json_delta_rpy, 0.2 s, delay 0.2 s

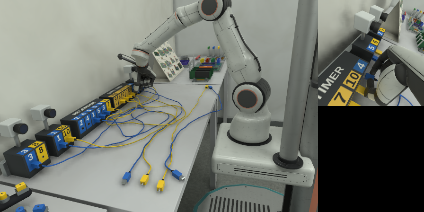R 667 -251 34, 28 8 -96, 7 -100 -6, 2, tips 24 51 154, 26 83 156, 9 65 89, -15 61 79, -32 59 72. Base. Camera 86 891 429, 35 -87 -36, -94 -34 -8

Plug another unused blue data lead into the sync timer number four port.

{"arm": {"position": {"x": -0.6, "y": -0.6, "z": -0.1}, "grip": 0.00, "thumb": {"thumb_x": -1.1, "thumb_y": -7.7, "thumb_z": 3.8}, "index": {"index_x": -1.0, "index_y": 7.9, "index_z": 5.0}}}
